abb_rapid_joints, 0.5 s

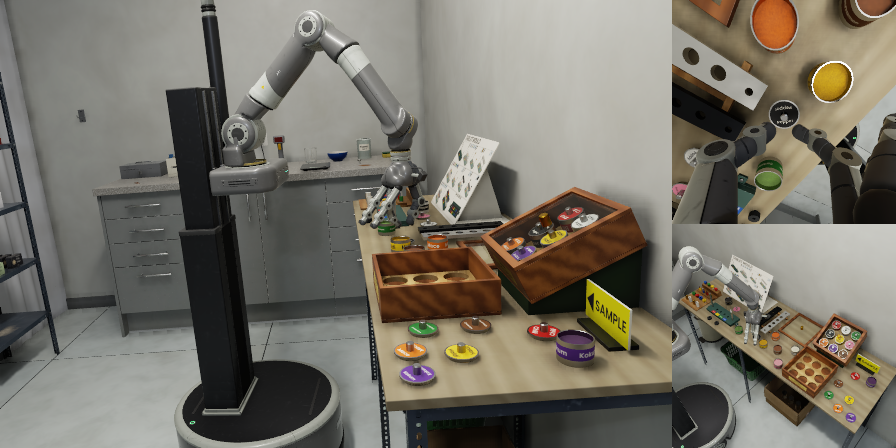R joints 3 37 -18 108 6 44 102, 559 -152 74, 0 0 -100, -81 -59 0, 21, tips 0 -23 176, 30 125 157, 0 21 178, -30 125 157. Torso joints 826. Base. Camera 558 -1714 439, -12 97 -23, 99 11 -8
MoveAbsJ [2.6,36.8,-17.8,108.1,6.0,43.8,101.7], vmax, fine, tool0;
g_MoveTo 21.0;
Set_thumb [0.0,-22.9,175.6];
Set_index [30.3,124.7,157.0];
Set_middle [0.0,21.4,178.1];
Set_ring [-30.3,124.7,157.0];
Set_torso [825.6];
Set_base [0.0,0.0,0.0];

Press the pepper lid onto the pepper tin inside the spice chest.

MoveAbsJ [4.0,41.6,-16.1,107.6,9.6,38.8,101.2], vmax, fine, tool0;
g_MoveTo 21.7;
Set_thumb [0.0,-23.3,175.7];
Set_index [30.3,124.5,157.0];
Set_middle [0.0,20.8,178.8];
Set_ring [-30.3,124.5,157.0];
